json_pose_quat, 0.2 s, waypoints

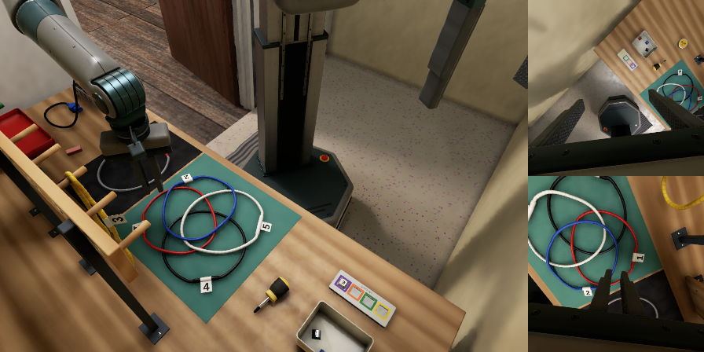R 417 -523 113, 0 -3 -100, -2 -100 3, 18. L 695 -54 480, 0 0 -100, 0 -100 0, 128. Camera 960 -403 724, -62 17 -76, 28 96 -1
{"right": {"position": [0.417, -0.523, 0.113], "rotation": [0.015, 1.000, -0.009, 0.000], "gripper": 0.018}, "left": {"position": [0.695, -0.054, 0.480], "rotation": [0.001, -1.000, -0.001, 0.001], "gripper": 0.128}}

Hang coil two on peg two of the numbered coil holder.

{"right": {"position": [0.410, -0.525, 0.059], "rotation": [0.005, 0.999, -0.053, -0.003]}, "left": {"rotation": [0.000, -1.000, -0.001, 0.000]}}
